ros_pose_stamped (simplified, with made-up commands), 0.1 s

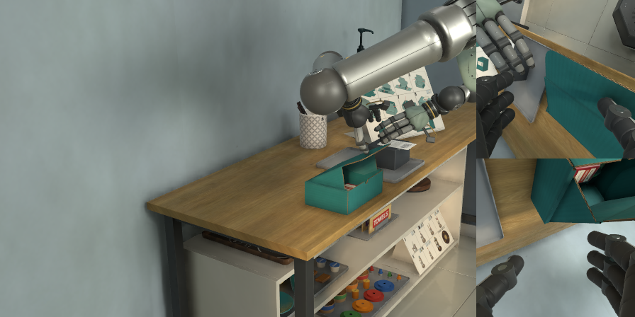R 432 -132 913, 69 53 -49, -35 84 42, 70, tips 0 -45 145, 23 43 147, 0 43 147, -23 43 147. L 406 29 967, 0 -66 -75, -26 73 -64, 93, tips 0 56 145, 23 -54 147, 0 -54 147, -23 -54 147. Base. Camera -378 1564 1473, 61 -73 -32, -78 -63 -4
right_pose: {position: {x: 0.4320, y: -0.1316, z: 0.9130}, orientation: {x: -0.065, y: 0.862, z: 0.278, w: 0.420}}
right_gripper: {position: 0.0701}
right_thumb: {thumb_x: 0.0000, thumb_y: -0.0449, thumb_z: 0.1449}
right_index: {index_x: 0.0230, index_y: 0.0427, index_z: 0.1469}
right_middle: {middle_x: 0.0000, middle_y: 0.0429, middle_z: 0.1468}
right_ring: {ring_x: -0.0230, ring_y: 0.0429, ring_z: 0.1465}
left_pose: {position: {x: 0.4056, y: 0.0291, z: 0.9665}, orientation: {x: 0.121, y: -0.928, z: 0.350, w: 0.048}}
left_gripper: {position: 0.0931}
left_thumb: {thumb_x: 0.0000, thumb_y: 0.0565, thumb_z: 0.1449}
left_index: {index_x: 0.0230, index_y: -0.0535, index_z: 0.1468}
left_middle: {middle_x: 0.0000, middle_y: -0.0543, middle_z: 0.1468}
left_ring: {ring_x: -0.0230, ring_y: -0.0542, ring_z: 0.1469}
base: {forward: 0.0000, left: 0.0000, turn_left: 0.000}

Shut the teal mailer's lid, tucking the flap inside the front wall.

right_pose: {position: {x: 0.4520, y: -0.1270, z: 0.9280}, orientation: {x: 0.001, y: 0.898, z: 0.315, w: 0.309}}
right_gripper: {position: 0.0913}
right_thumb: {thumb_x: 0.0000, thumb_y: -0.0564, thumb_z: 0.1449}
right_index: {index_x: 0.0230, index_y: 0.0537, index_z: 0.1469}
right_middle: {middle_x: 0.0000, middle_y: 0.0539, middle_z: 0.1469}
right_ring: {ring_x: -0.0230, ring_y: 0.0539, ring_z: 0.1465}
left_pose: {position: {x: 0.3995, y: 0.0278, z: 0.9494}, orientation: {x: 0.122, y: -0.927, z: 0.351, w: 0.047}}
left_gripper: {position: 0.0927}
left_thumb: {thumb_x: 0.0000, thumb_y: 0.0551, thumb_z: 0.1447}
left_index: {index_x: 0.0230, index_y: -0.0538, index_z: 0.1467}
left_middle: {middle_x: 0.0000, middle_y: -0.0546, middle_z: 0.1468}
left_ring: {ring_x: -0.0230, ring_y: -0.0546, ring_z: 0.1469}
